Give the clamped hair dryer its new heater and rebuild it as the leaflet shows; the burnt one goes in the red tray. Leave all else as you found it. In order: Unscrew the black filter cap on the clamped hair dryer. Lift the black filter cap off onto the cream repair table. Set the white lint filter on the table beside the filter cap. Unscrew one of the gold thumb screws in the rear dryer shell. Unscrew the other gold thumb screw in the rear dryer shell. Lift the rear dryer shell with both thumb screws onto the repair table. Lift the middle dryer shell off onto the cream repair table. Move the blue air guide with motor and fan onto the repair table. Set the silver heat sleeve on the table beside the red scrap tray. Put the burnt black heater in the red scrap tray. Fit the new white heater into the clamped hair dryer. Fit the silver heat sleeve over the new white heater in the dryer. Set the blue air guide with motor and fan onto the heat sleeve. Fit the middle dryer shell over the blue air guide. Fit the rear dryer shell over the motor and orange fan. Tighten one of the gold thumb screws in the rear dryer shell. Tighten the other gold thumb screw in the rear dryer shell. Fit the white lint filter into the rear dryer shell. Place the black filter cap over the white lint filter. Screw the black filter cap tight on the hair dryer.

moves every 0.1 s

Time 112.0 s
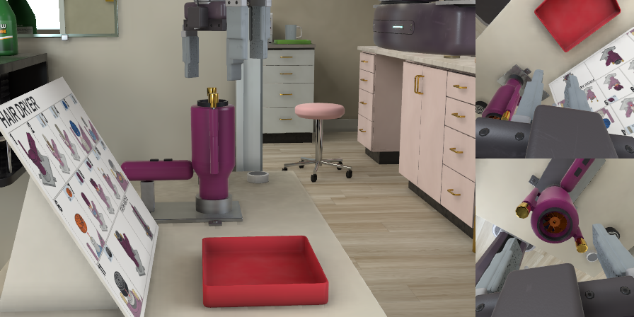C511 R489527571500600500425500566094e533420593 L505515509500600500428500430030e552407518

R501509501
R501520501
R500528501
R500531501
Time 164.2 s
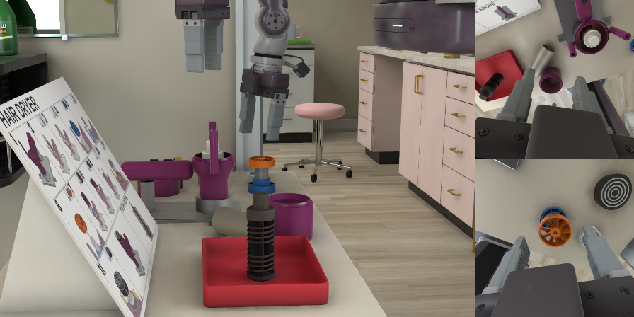C511 R511561610489599498436494576072e521434611 L487524548500600500546500589060e540421537

L510528490500508501500
L513537487500509501500
L515543485500509500500
L515545484500508500500
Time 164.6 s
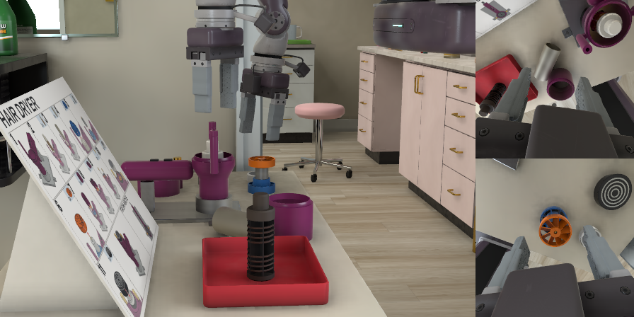C511 R511561610489599498436494576072e521434611 L493541542500600500558500582060e536427536

L515546484500508500500
L514545485500508501500
L513544487500509501500
L511540489500509501500
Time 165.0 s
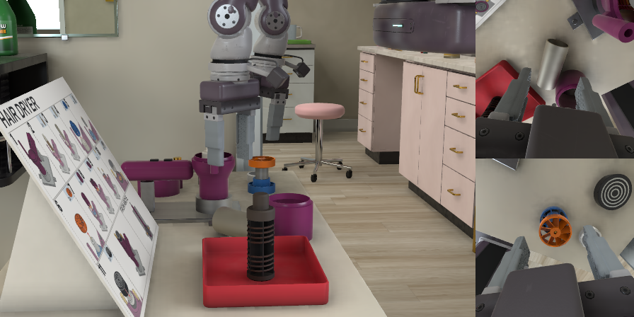C511 R511561610489599498436494576072e521434611 L498561536500600500568499573060e531440533

L508531493500508501500
L505519496499507501500
L503509498499505500500
hold
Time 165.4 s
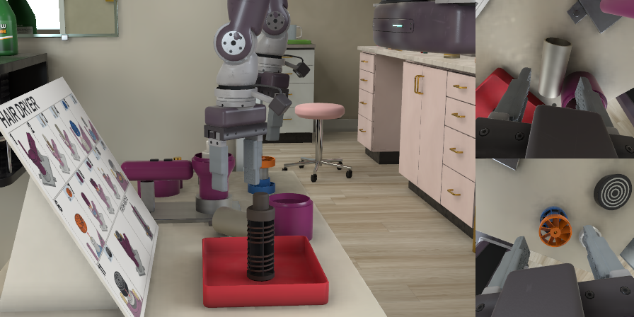C511 R511561610489599498436494576072e521434611 L500569535500600500574500567060e529448532

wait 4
L500499500
hold
hold
hold
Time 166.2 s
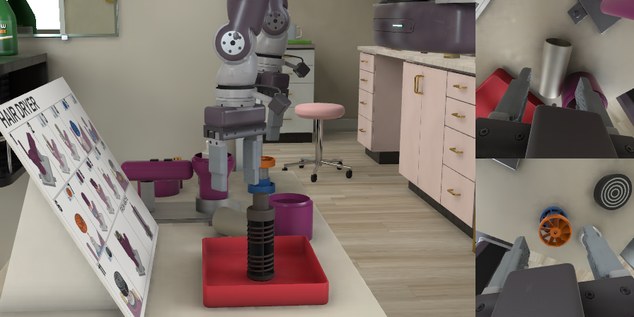C511 R511561610489599498436494576072e521434611 L500569535500600500574500567060e529448532

L500507500
L500516501
L501524501500499501500
L501528500
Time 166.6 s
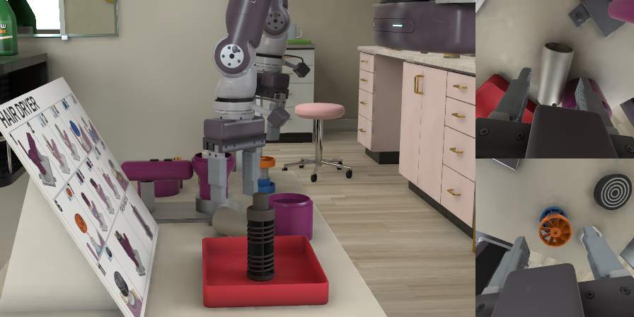C511 R511561610489599498436494576072e521434611 L499575535500600500574500567060e527454533

L501526500501499500500
L501522500
L501517500
L501513500
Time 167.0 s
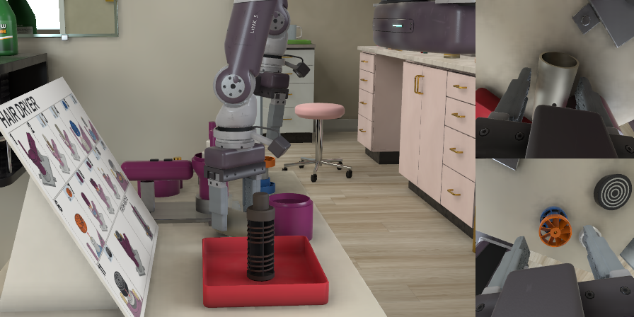C511 R511561610489599498436494576072e521434611 L500586535500600501573500568060e525463532

L501507500
hold
hold
hold
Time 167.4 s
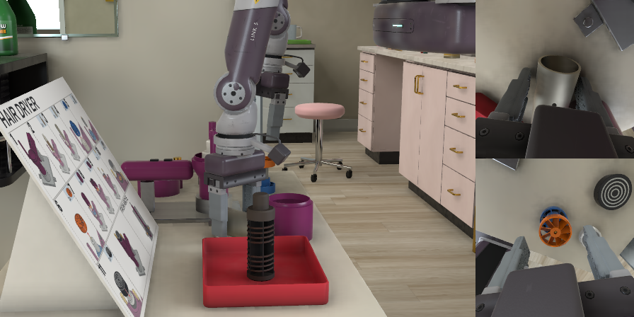C511 R511561610489599498436494576072e521434611 L500588535500600501573500568060e525465532

L501499500500499500479
hold
hold
hold
L501499500500500500492
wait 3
R497493499499502505490 L500490499
